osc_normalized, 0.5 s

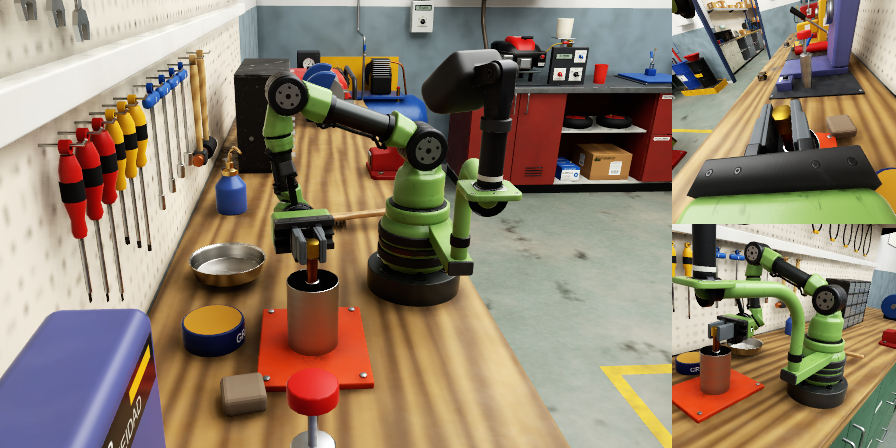R 201 207 1072, -17 98 0, 98 17 0, 19. Camera 221 1022 1439, -6 -93 -37, -100 6 1

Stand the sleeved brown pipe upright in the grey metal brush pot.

[0.001, -0.001, 0.019, 0.000, 0.000, 0.000, 0.07]
